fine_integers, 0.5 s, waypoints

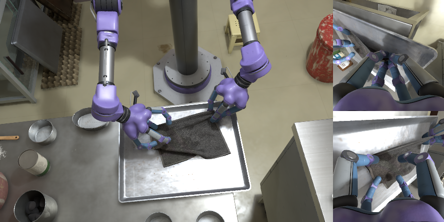R 743 -264 39, 16 58 -80, 82 37 43, 78, tips 0 -48 174, 49 0 179, 0 49 179, -49 1 175. L 726 -41 34, 20 -55 -81, -68 51 -52, 0, tips 0 10 181, 13 3 181, -1 -10 184, -9 1 183. Camera 1230 -235 1094, -48 1 -88, 20 97 -10
74280,-26439,3904,-14043,-24614,-9187,7762,0,-4838,17413,4878,-21,17875,-19,4884,17916,-4889,126,17532,72553,-4105,3369,11923,-26933,9527,20,0,982,18137,1257,312,18098,-128,-998,18371,-887,66,18305

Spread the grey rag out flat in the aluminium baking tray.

73536,-26090,3104,-13982,-24636,-8974,2514,0,-2967,17164,1672,-21,16669,-18,1537,16630,-1893,-35,16729,72565,-4007,3282,11916,-26931,9519,0,0,-1977,16128,-2601,-21,15219,-12,3595,15247,3597,-27,15266
